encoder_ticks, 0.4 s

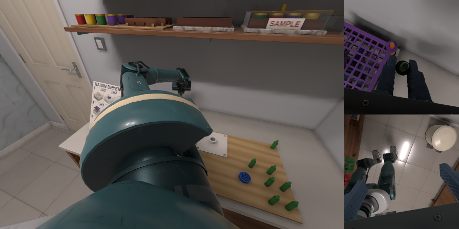R joints 10 131 22 115 -38 97 -146, 284 -305 478, 0 0 -100, 0 -100 0, 110. L joints 97 100 -115 67 -118 46 58, 284 841 165, 18 61 -77, 96 -28 0, 18. Torso joints 487. Base. Head 77 38. Camera 48 84 587, 18 77 -62, 97 -22 0
2165,3542,2302,3358,1611,3155,381,110,3150,3181,745,2807,703,2574,2709,18,487,0,0,2048,2925,2481

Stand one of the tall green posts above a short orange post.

2165,3542,2302,3358,1611,3155,381,110,3146,3181,751,2746,754,2549,2633,0,487,0,0,2048,2924,2481
